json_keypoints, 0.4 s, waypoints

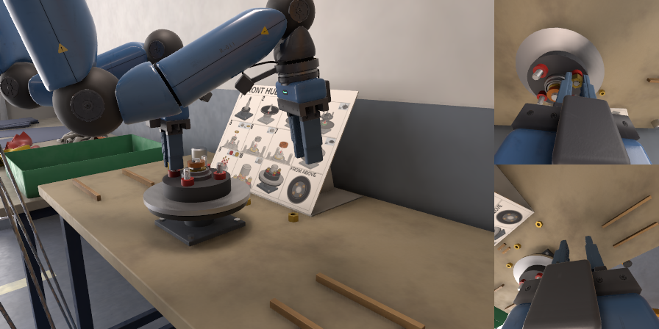R 465 -391 186, 14 -6 -99, -42 -91 0, 34. L 359 -120 138, 1 0 -100, 17 99 0, 20. Base. Camera -23 -810 341, 62 74 -26, 76 -65 -2
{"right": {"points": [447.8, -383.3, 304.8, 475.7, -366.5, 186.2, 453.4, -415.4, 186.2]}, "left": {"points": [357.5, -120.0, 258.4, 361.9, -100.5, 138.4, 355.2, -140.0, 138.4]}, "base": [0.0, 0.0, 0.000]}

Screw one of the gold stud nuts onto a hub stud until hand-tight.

{"right": {"points": [445.4, -384.8, 305.2, 473.6, -367.9, 186.7, 451.2, -416.8, 186.6]}, "left": {"points": [352.6, -123.0, 258.0, 368.9, -100.7, 138.0, 336.1, -145.0, 138.0]}, "base": [-0.5, -0.3, -0.002]}
